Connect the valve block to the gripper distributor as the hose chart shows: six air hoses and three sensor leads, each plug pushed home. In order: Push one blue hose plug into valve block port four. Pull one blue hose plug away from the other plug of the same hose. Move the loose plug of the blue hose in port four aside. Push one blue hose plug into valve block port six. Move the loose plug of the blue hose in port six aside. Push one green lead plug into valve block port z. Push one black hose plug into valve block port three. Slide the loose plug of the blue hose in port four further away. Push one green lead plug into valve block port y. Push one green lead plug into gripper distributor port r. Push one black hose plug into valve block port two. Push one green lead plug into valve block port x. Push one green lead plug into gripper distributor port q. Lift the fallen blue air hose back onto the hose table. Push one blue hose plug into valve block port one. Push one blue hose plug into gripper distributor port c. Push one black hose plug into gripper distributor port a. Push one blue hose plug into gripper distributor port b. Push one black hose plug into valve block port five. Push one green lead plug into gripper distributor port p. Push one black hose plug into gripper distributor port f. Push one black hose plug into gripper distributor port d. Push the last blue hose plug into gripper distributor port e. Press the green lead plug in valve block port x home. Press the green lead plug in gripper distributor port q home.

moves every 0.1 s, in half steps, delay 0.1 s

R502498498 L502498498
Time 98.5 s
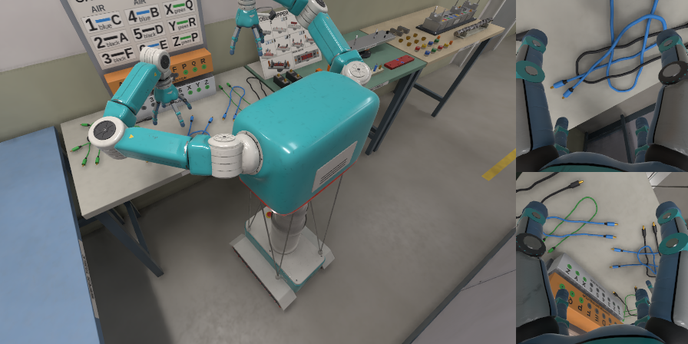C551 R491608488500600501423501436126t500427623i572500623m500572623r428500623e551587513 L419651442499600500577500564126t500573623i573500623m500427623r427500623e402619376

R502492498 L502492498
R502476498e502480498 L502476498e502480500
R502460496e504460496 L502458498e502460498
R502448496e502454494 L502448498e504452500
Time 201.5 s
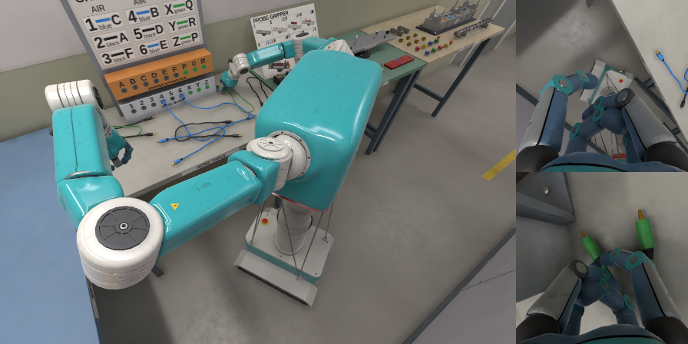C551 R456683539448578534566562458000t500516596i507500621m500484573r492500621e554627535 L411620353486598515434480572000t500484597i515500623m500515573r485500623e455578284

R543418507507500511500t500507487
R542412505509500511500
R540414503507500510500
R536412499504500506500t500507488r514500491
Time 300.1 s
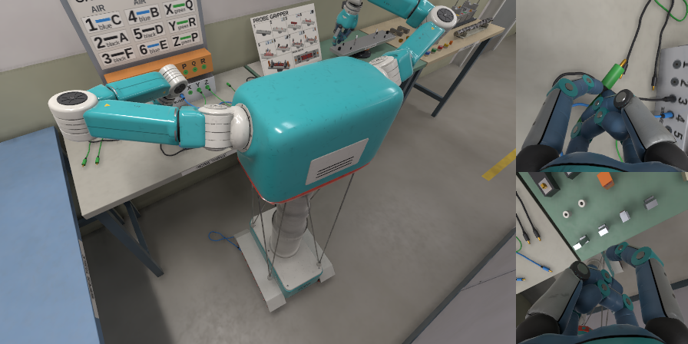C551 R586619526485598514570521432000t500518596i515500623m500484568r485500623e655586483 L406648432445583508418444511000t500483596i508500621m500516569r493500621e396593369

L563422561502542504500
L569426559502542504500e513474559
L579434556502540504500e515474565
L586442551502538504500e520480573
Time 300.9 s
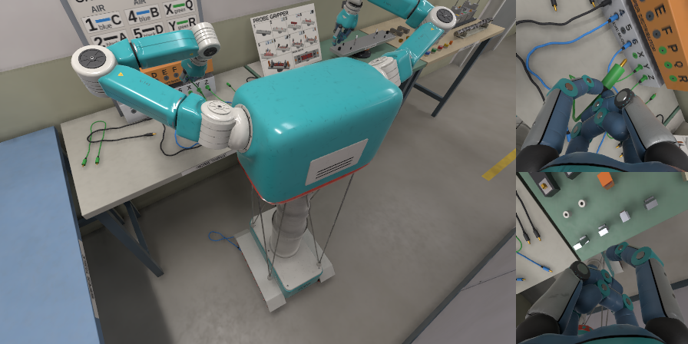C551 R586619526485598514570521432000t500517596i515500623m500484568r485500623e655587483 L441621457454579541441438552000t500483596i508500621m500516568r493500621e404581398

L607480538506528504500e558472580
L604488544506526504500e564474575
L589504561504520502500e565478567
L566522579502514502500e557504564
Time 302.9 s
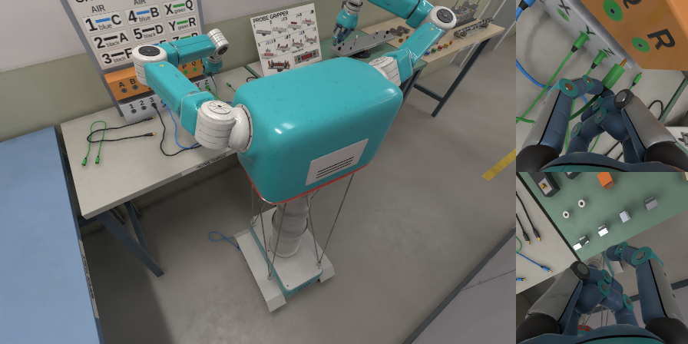C551 R586619526485598514570521432000t500517596i515500623m500484568r485500623e655587483 L447648511471584546455445571000t500482596i508500621m500516568r493500621e422595428

L496494506
L496494506498502500500
L496494506
L497494508500502498500
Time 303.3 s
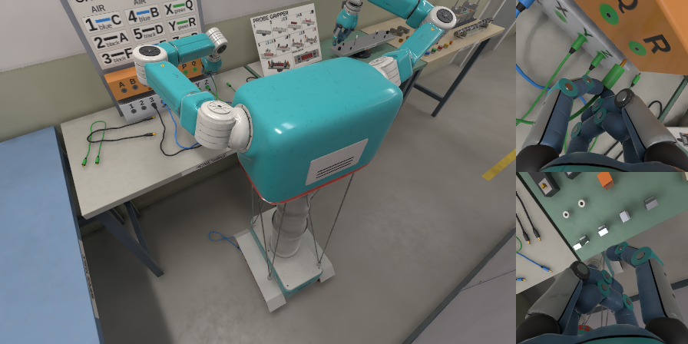C551 R586619526485598514570521432000t500518596i515500623m500484568r485500623e655587483 L447648512472584546455446572000t500483596i508500621m500516568r493500621e422595429

L497494508500502498500
L494496506
L494496506
L496496506
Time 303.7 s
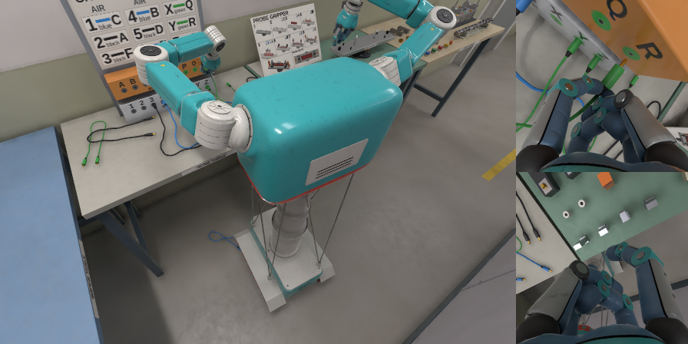C551 R586619526485598514570521432000t500518596i515500623m500484568r485500623e655587483 L445647515473585546456447572000t500483596i508500621m500516569r493500621e423595429

L496494506
L496494506
L498494506
L498492504500500500500
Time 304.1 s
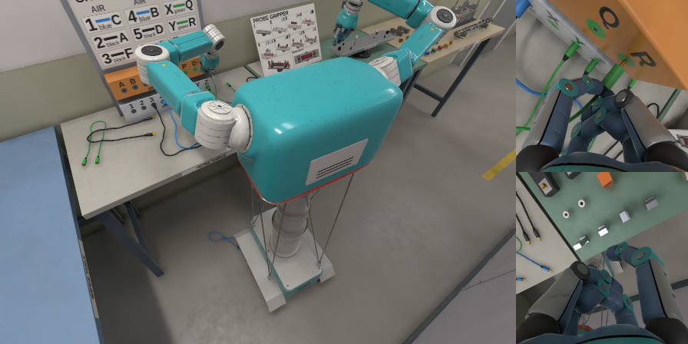C551 R586619526485598514570521432000t500518596i515500623m500484568r485500623e655587483 L444647516473585545456447573000t500482596i508500621m500516568r493500621e423595430

hold
hold
hold
hold
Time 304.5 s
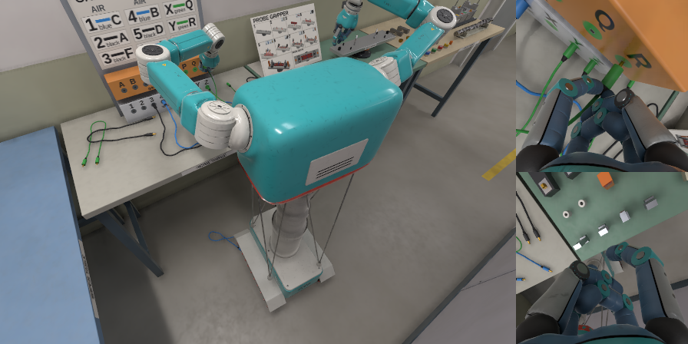C551 R586619526485598514570521432000t500518596i515500623m500484568r485500623e655587483 L444646517473585545456448573000t500483596i508500621m500516568r493500621e424595430

L494496506
L491498511
L491498513
L489496515
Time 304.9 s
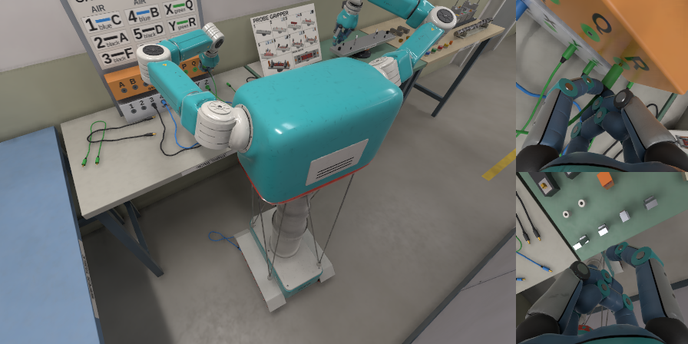C551 R586619526485598514570521432000t500518596i515500623m500484568r485500623e655587483 L444647517473585545456448573000t500483596i508500621m500516569r493500621e424595431

L487496517
L487498517
hold
L489494513502500502500
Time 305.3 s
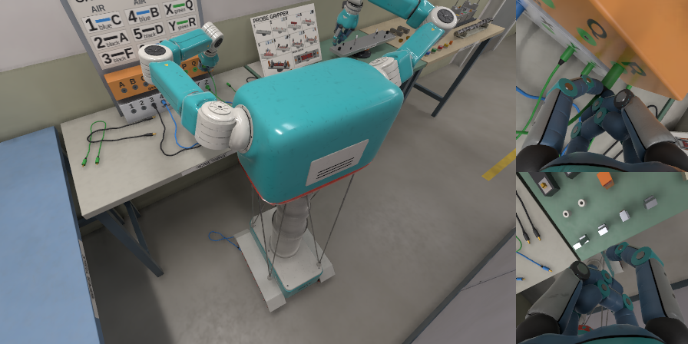C551 R586619525485598515570521432000t500518596i515500623m500484568r485500623e655587483 L443647519474586544455448573000t500482596i508500621m500516568r493500621e425596431

L492494507
L496494502
L500496496
L502496494
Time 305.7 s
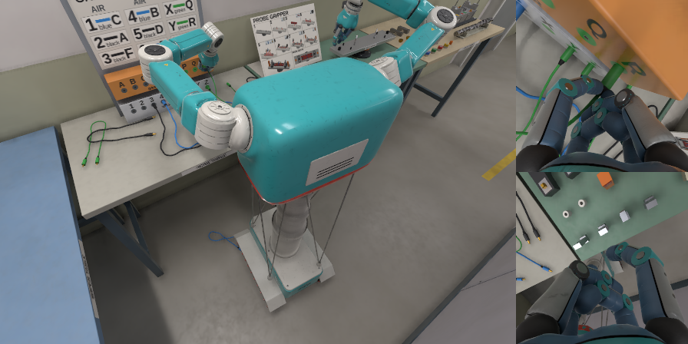C551 R586619526485598514570521432000t500518596i515500623m500484568r485500623e655587483 L443647518474586544456448573000t500483596i508500621m500516568r493500621e425596431

L502496494
hold
hold
Li507500500r493500500
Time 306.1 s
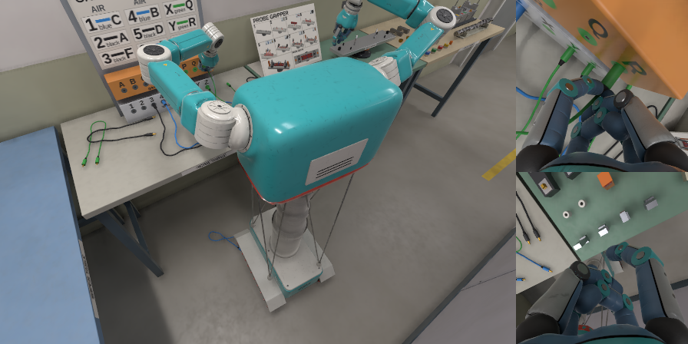C551 R586620526485598514570521432000t500518596i515500623m500484568r485500623e655587483 L443647518473585545456447573000t500483596i507500620m500516569r493500621e424595431

hold
Li507500500r493500500
Li508500500r492500500
Li504500502r497500501
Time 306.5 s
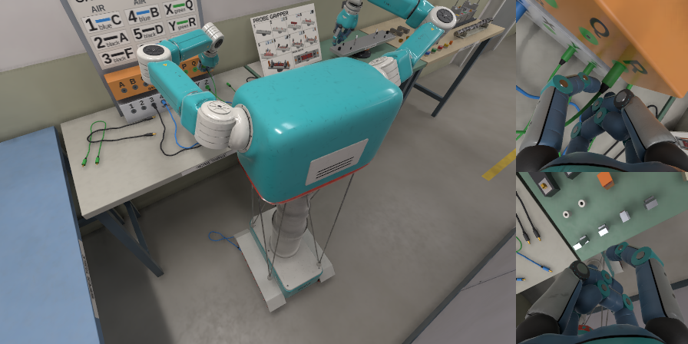C551 R586619526485598514570521432000t500518596i515500623m500484568r485500623e655587483 L443646518473585545456447573000t500482596i513500620m500516568r486500621e424595431

Li501500502r499500502
Li498500502r501500502
Li498500501
Li499500501
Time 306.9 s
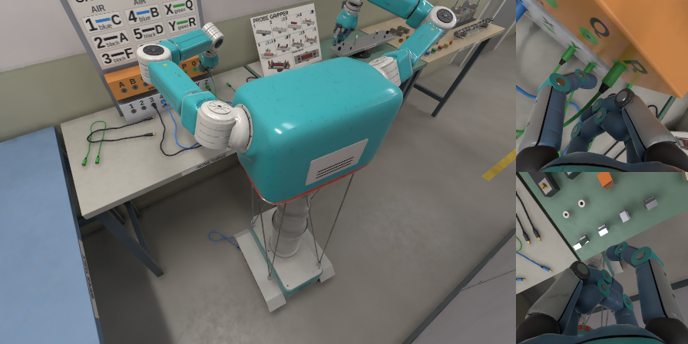C551 R586619526485598514570521432000t500518596i515500623m500484568r485500623e655587483 L443646518473585545456447573000t500482596i516500622m500516568r484500622e424595431

hold
hold
L503486492
L505474486
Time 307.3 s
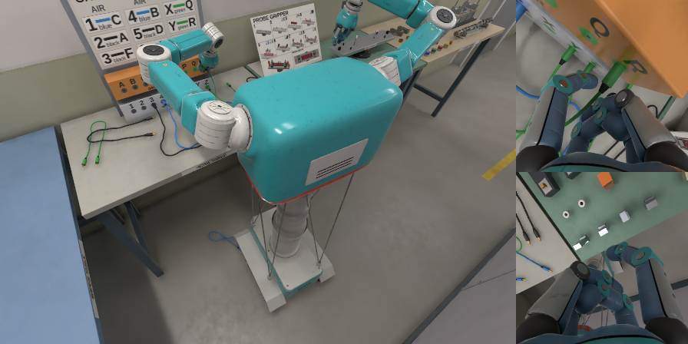C551 R586619526485598514570521432000t500518596i515500623m500484568r485500623e655587483 L443646518473585545456448573000t500483596i515500623m500516568r485500623e424595430

L498460470500506500500
L484454453500516500500
L451466438500532500500
L424486428498546498500
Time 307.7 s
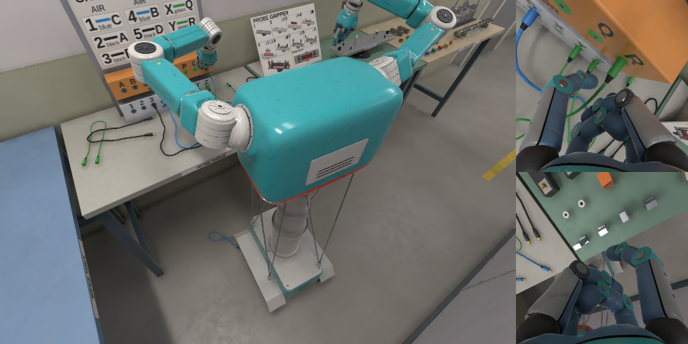C551 R586620526485598514570521432000t500518596i515500623m500484568r485500623e655587483 L442639512475585547460447575000t500482596i515500623m500516568r485500623e419591425

L410506423498550498500e423500386
L408518423500552498500
L410524423500552500500
L410526423500550500500
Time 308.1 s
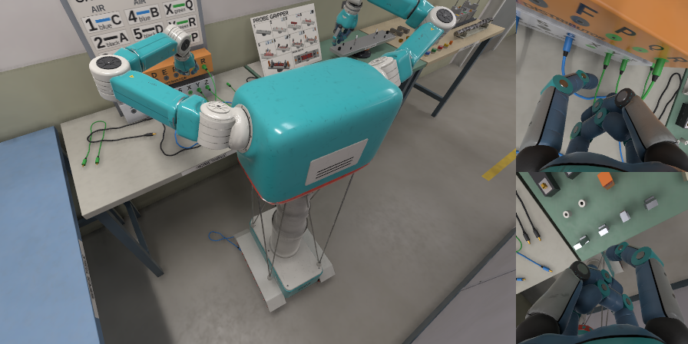C551 R586619526485598514570521432000t500518596i515500623m500484568r485500623e655587483 L422641493497585552493448585000t500483596i515500623m500516568r485500623e400592395

L410528425498550500500
L410528427498552500500
L410526427500552500500
L410528425500552500500
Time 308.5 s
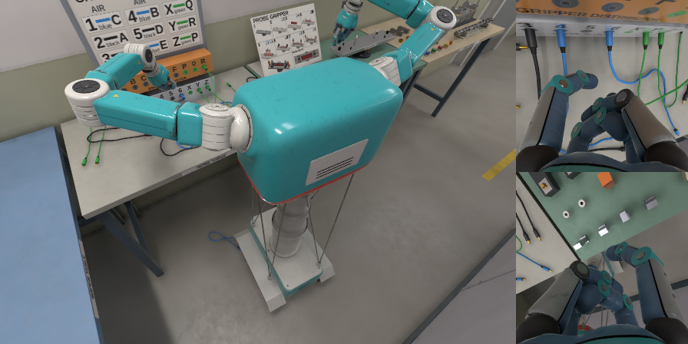C551 R586619526485598514570521432000t500518596i515500623m500484568r485500623e655587483 L406646479514586549522449583000t500483596i515500623m500516568r485500623e396595381

L412528425500552502500
L414528426500552502500
L414528428500552502500
L419530432500550502500
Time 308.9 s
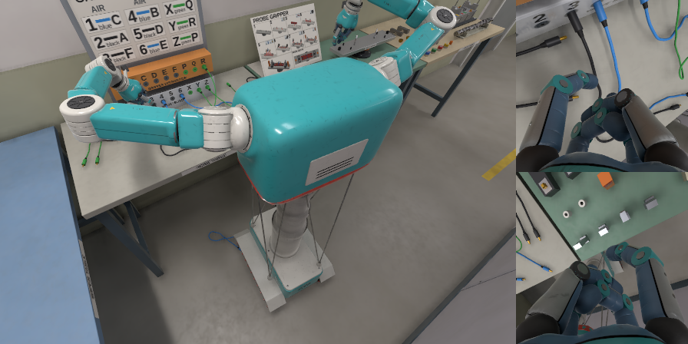C551 R586619526485598514570521432000t500518596i515500623m500484568r485500623e655587483 L387653462530586540551449569000t500482596i515500623m500516568r485500623e395600374

L427534437500546502500
L438540445500540502500
L463550465500528500500
L487556485498516500500
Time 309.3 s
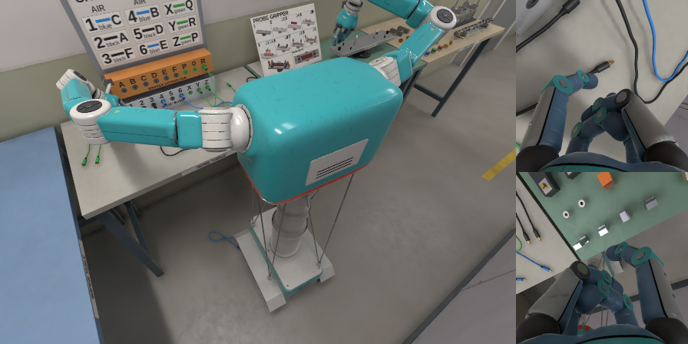C551 R586619526485598514570521432000t500518596i515500623m500484568r485500623e655587483 L371661448542586528572449548000t500483596i515500623m500516568r485500623e396607380

L502546498
L506528502500502502500
L504512500
hold
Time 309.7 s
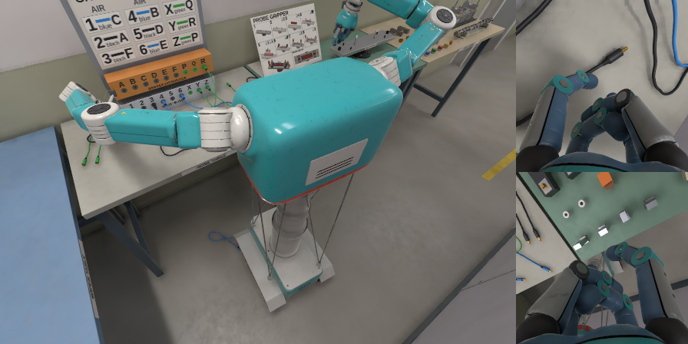C551 R586619526485598514570521432000t500518596i515500623m500484568r485500623e655587483 L370671447544586525575450542000t500482596i515500623m500516568r485500623e397613384

hold
hold
L506498502500498500500
L514500505
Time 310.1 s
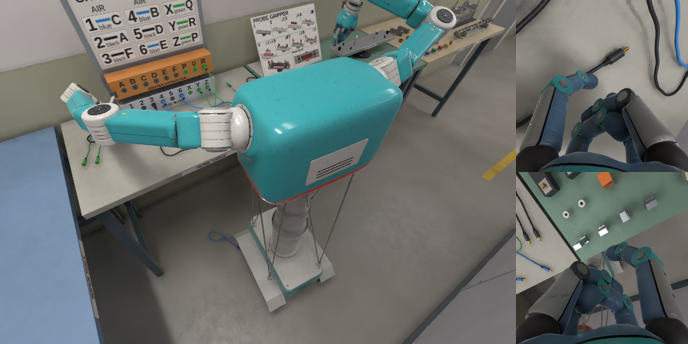C551 R586619526485598514570521432000t500518596i515500623m500484568r485500623e655587483 L370672447544586525575450542000t500483596i515500623m500516568r485500623e397613384

L519502509500496500500
L521502510500496500500
L523502510500496502500
L523504508500496502500
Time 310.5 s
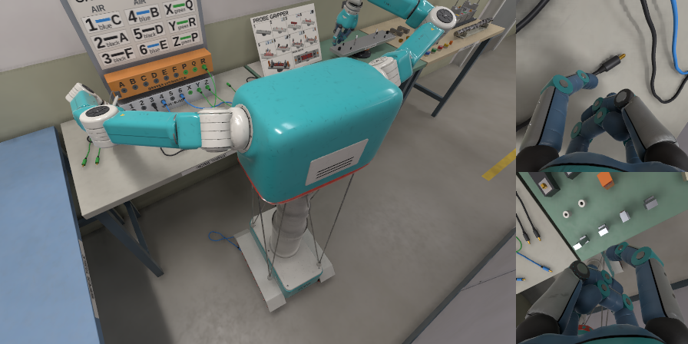C551 R586619526485598514570521432000t500518596i515500623m500484568r485500623e655587483 L374673449543587526574450545000t500483596i515500623m500516568r485500623e396613381

L519510507500496500500e498496496
L514516505
L508518503
L504520502
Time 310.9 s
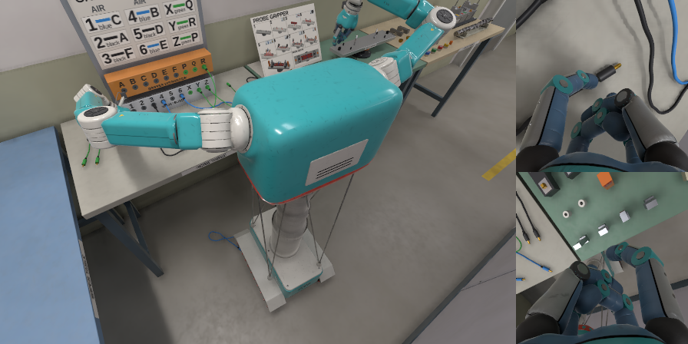C551 R586620526485598514570521432000t500518596i515500623m500484568r485500623e655587483 L377676451542587526573450546000t500482596i515500623m500516568r485500623e396613380

L502522500
L502524500
L502524500
L502522500
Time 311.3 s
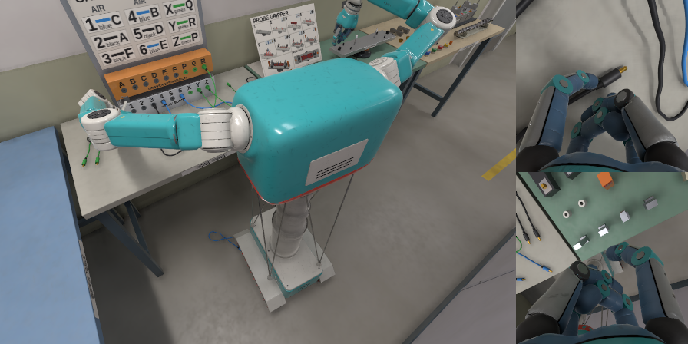C551 R586619526485598514570521432000t500518596i515500623m500484568r485500623e655587483 L378681451542587526573450546000t500483596i515500623m500516568r485500623e397615381

L500520500
L500516500
L502508500
Li501500501r501500501
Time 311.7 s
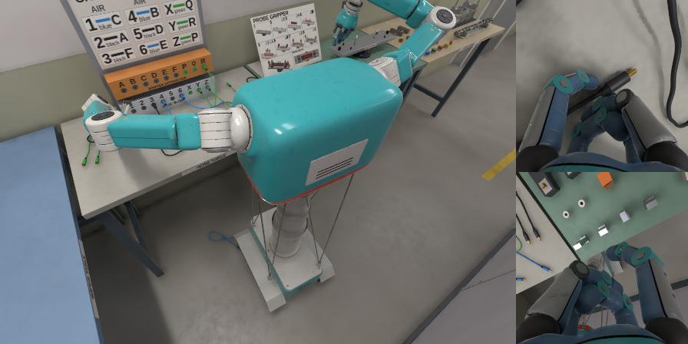C551 R586619526485598514570521432000t500518596i515500623m500484568r485500623e655587483 L378685451542587527573450546000t500482596i514500622m500516568r485500622e397618383

Li502500502r501500502
Li503500503
Li493500500r507500500
Li488500495r512500495
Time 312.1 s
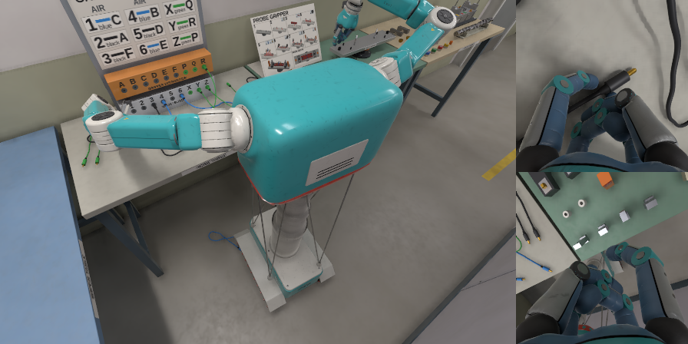C551 R586619526485598514570521432000t500518596i515500623m500484568r485500623e655587483 L378684451542587527573450546000t500483596i514500623m500516568r486500623e397618382

Li489500495
Li496500498r505500498
Li499499500r502500500
Li501499501r500500501
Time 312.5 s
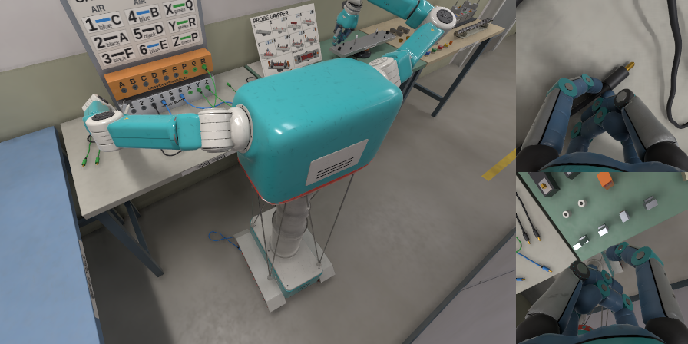C551 R586619526485598514570521432000t500518596i515500623m500484568r485500623e655587483 L378685452542587527573450546000t500483596i509500622m500516568r491500622e397618383

Li502499501r498499501
hold
hold
hold
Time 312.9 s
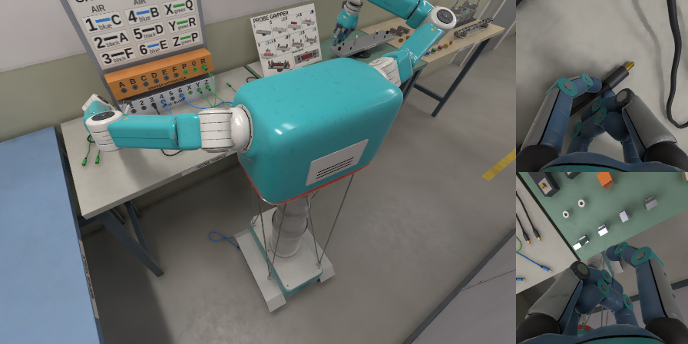C551 R586619526485598514570521432000t500518596i515500623m500484568r485500623e655587483 L378685452542587527573450546000t500482596i510500622m500516568r491500622e397618383

Li486500491r514500491
hold
hold
Li487500493r512500493
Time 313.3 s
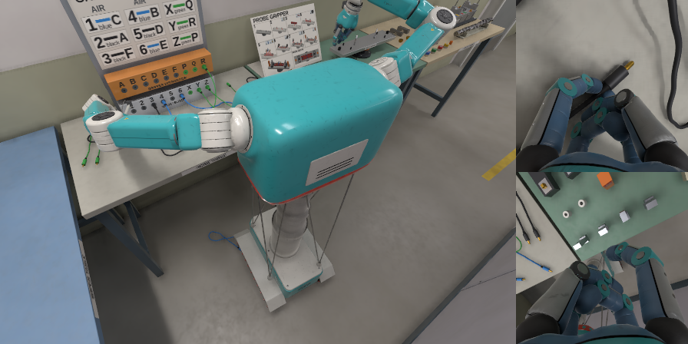C551 R586619526485598514570521432000t500518596i515500623m500484568r485500623e655587483 L378685452542587527573450546000t500483596i509500621m500516568r492500621e397618383

hold
Li488500493
hold
hold
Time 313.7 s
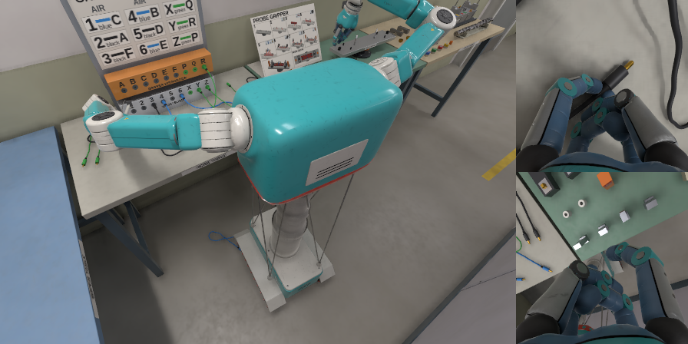C551 R586619526485598514570521432000t500518596i515500623m500484567r485500623e655587483 L378685452542587527573450546000t500482596i509500621m500516568r492500621e397618383

hold
L498500494
L493494492
L489484491
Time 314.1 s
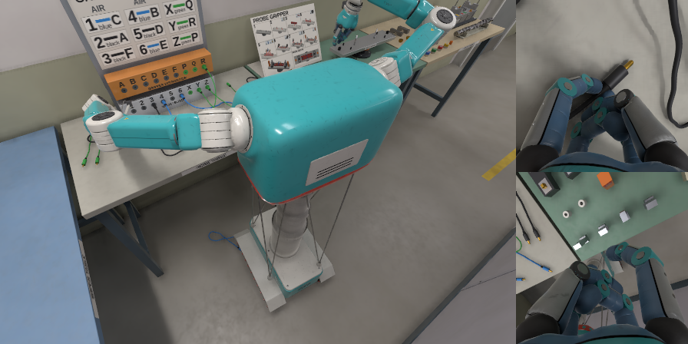C551 R586619526485598514570521432000t500518596i515500623m500484568r485500623e655587483 L378685451542587527573450546000t500483596i509500621m500516568r492500621e397618383

L487474491
L489474493i487500492
L494482494
L496490496
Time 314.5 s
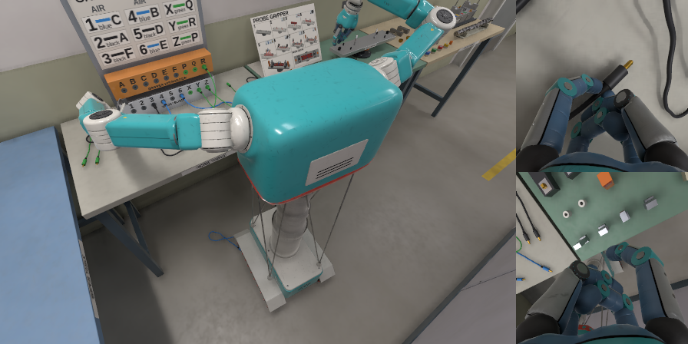C551 R586619526485598514570521432000t500518596i515500623m500484567r485500623e655587483 L375681449542587526573450546000t500482596i509500621m500516568r492500621e397616382

L500494498
Li486500491
hold
L500496498
L500490498
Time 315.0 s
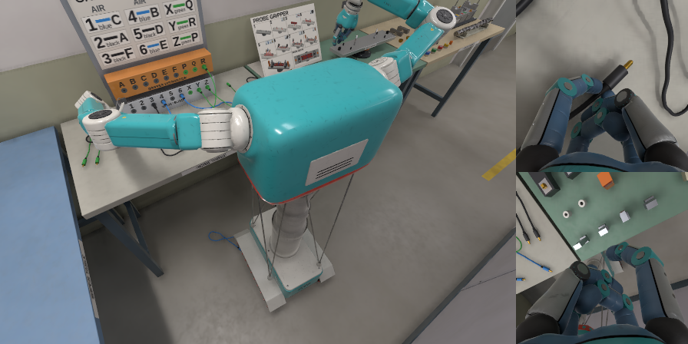C551 R586619526485598514570521432000t500518596i515500623m500484568r485500623e655587483 L375680449542587526573450546000t500482596i509500621m500516568r492500621e397616382

L500478498500498500500
L498456494504492496500
L495434488507484491500
L490416481509478487500
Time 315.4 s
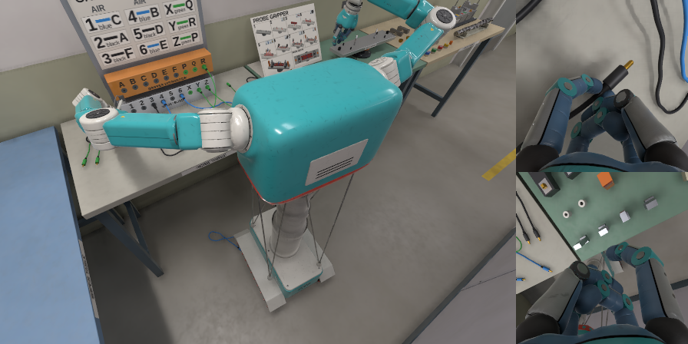C551 R586619526485598514570521432000t500518596i515500623m500484568r485500623e655587483 L375676449542586528572449548000t500483596i509500621m500516568r492500621e396613379

L486402477513474483500
L480398477515474483500
L476398478515476483500
L474400478517478483500
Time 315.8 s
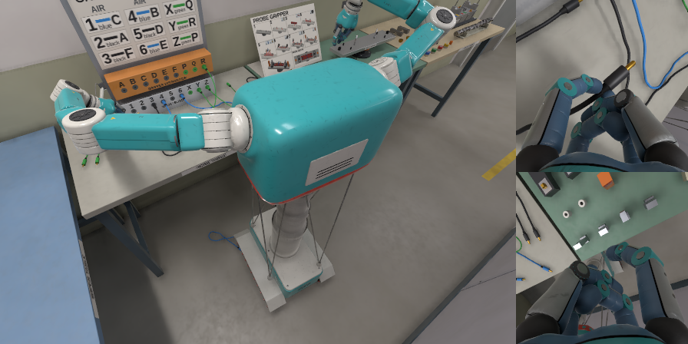C551 R586619526485598514570521432000t500518596i515500623m500484568r485500623e655587483 L371653445545577546554436555000t500482596i509500621m500516568r492500621e395603366

L474400478517480485500
L472400476519482484500
L472400476519482484500
L476400476519482486500
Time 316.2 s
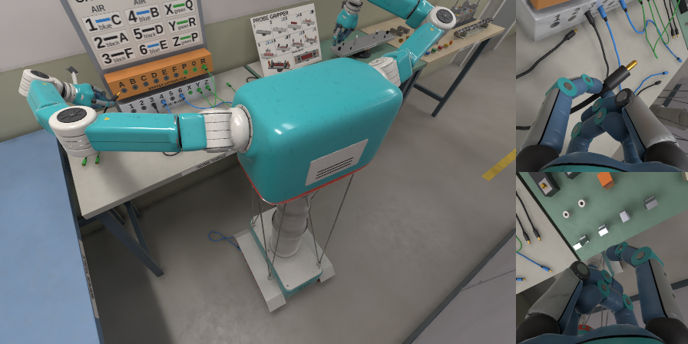C551 R586619526485598514570521432000t500518596i515500623m500484568r485500623e655587483 L366634441545566560539425552000t500483596i509500621m500516568r492500621e396599361

L480398473519484488500e510462471
L485400467517486489500e510464471
L491400465515488491500
L497402462513490493500
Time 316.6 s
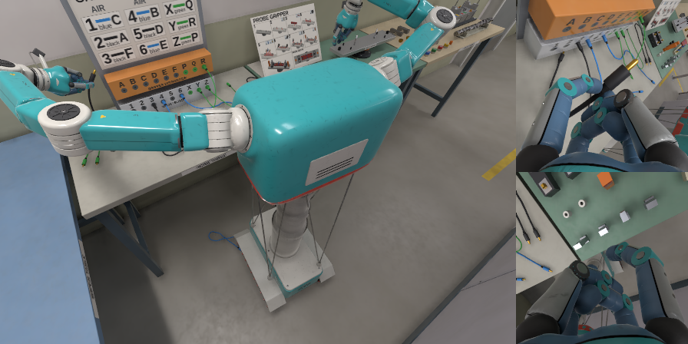C551 R586619526485598514570521432000t500518596i515500623m500484567r485500623e655587483 L362612435542552574526415545000t500483596i509500621m500516568r492500621e398592355

L503402458513492493500
L510406451511494493500
L520414442510494495500
L535432431508494497500
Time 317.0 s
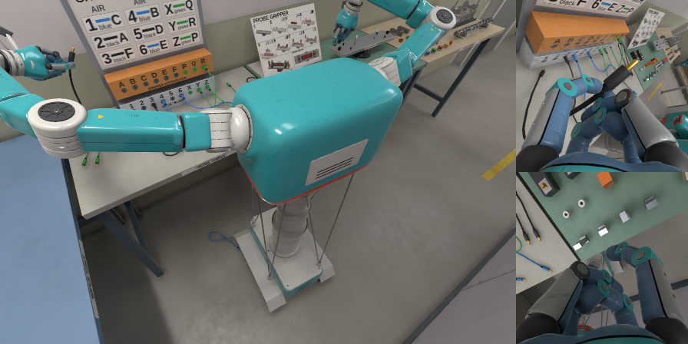C551 R586619526485598514570521432000t500518596i515500623m500484568r485500623e655587483 L363588425540542582518409538000t500482596i509500621m500516568r492500621e403582344

L548450422504496500500
L556468419498498500500
L556482425496498500500
L546490442496498502500e556464451
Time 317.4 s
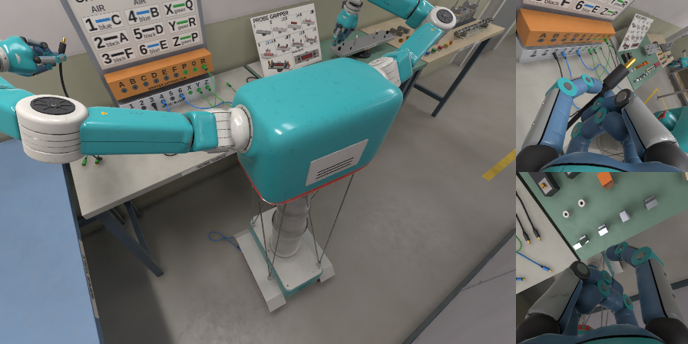C551 R586619526485598514570521432000t500518596i515500623m500484568r485500623e655587483 L372580411537540584516408537000t500483596i509500621m500516568r492500621e414571332

L531492461
L514496479
hold
L502498500
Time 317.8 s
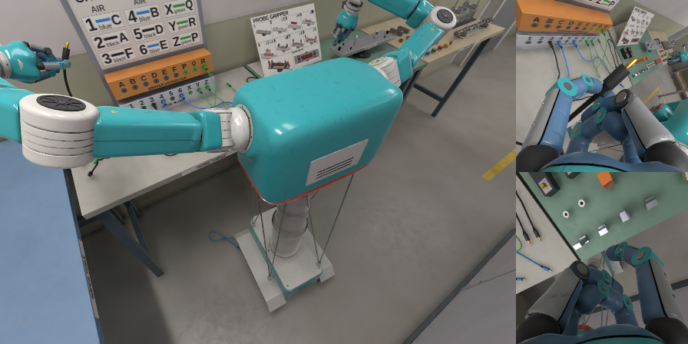C551 R586619526485598514570521432000t500518596i515500623m500484568r485500623e655587483 L379578401536542584517409538000t500483596i509500621m500516568r492500621e423565324

hold
hold
L500498500
hold
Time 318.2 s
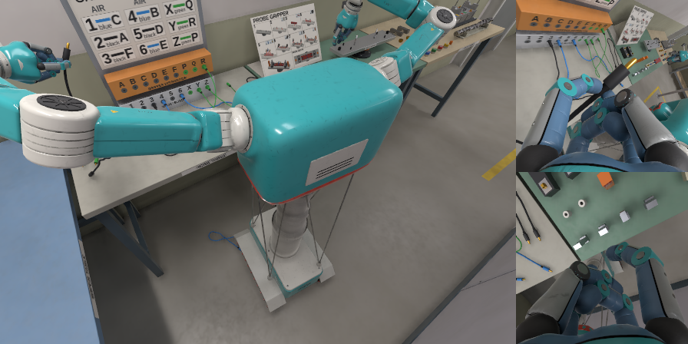C551 R586619526485598514570521432000t500518596i515500623m500484568r485500623e655587483 L380578402536542583517409538000t500482596i509500621m500516568r492500621e423565324

hold
hold
hold
hold
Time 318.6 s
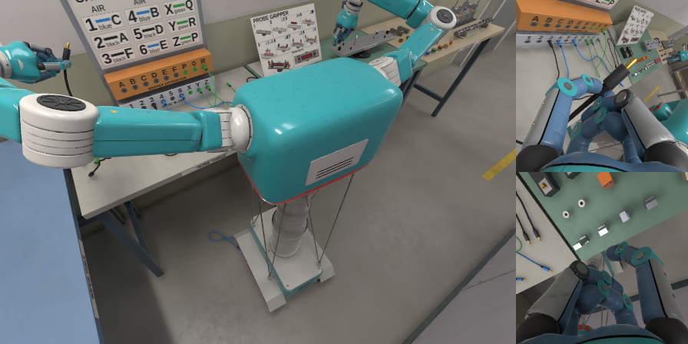C551 R586619526485598514570521432000t500518596i515500623m500484567r485500623e655587483 L379579402536542583517409538000t500483596i509500621m500516568r492500621e423565324

hold
hold
hold
Le494512496
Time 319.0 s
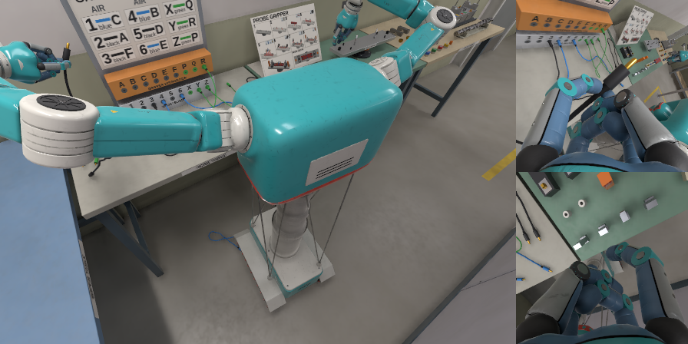C551 R586619526485598514570521432000t500518596i515500623m500484568r485500623e655587483 L379579402536542583517409538000t500482596i509500621m500516568r492500621e423565324

hold
L504498504498500500500e494514494
L515496515
L528496530498502502500
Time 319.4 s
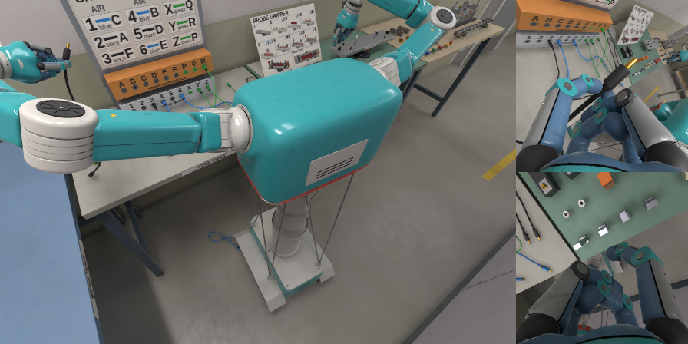C551 R586619526485598514570521432000t500518596i515500623m500484568r485500623e655587483 L380579402536542583517409539000t500482596i509500621m500516568r492500621e422568323

L544498547496502502500
L555502562494500502500
L558512572490498503500
L550526574488494505500
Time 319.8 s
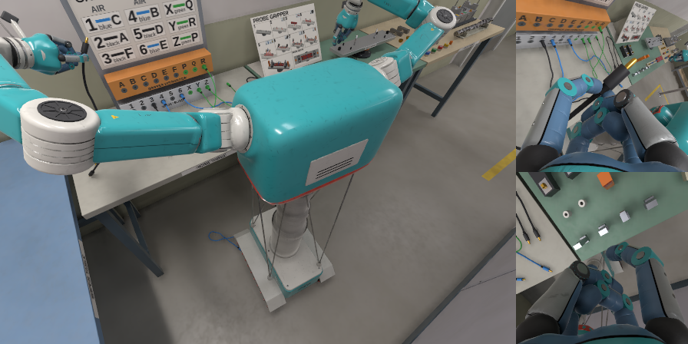C551 R586619526485598514570521432000t500518596i515500623m500484568r485500623e655587483 L390580414536546581519411542000t500483596i509500621m500516568r492500621e423566324

L533546570485492507500
L519560565483490507500
L509570562481488508500
L502574556481484508500
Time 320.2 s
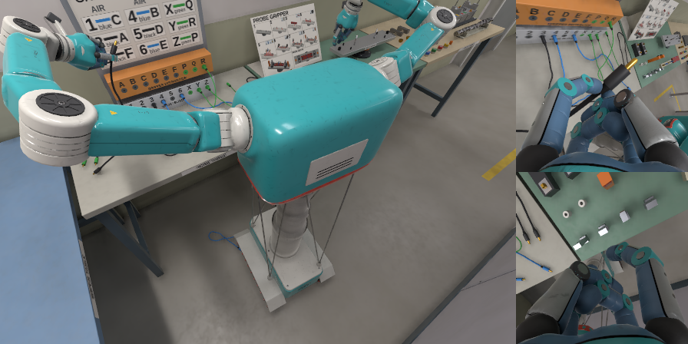C551 R586619526485598514570521432000t500518596i515500623m500484568r485500623e655587483 L396591430528558577520418554000t500482596i509500621m500516568r492500621e418567329

L498576552480480506500
L496578550482478505500
L492580547482474503500
L489582545482470503500
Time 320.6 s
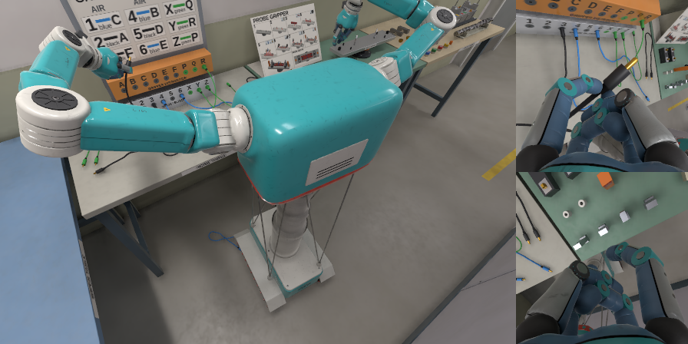C551 R586619526485598514570521432000t500518596i515500623m500484567r485500623e655587483 L395607440517568571515427567000t500482596i509500621m500516568r492500621e413570335

L487582543482468501500
L485582541484464501500
L483582541486462501500e458598557
L483582543486460501500
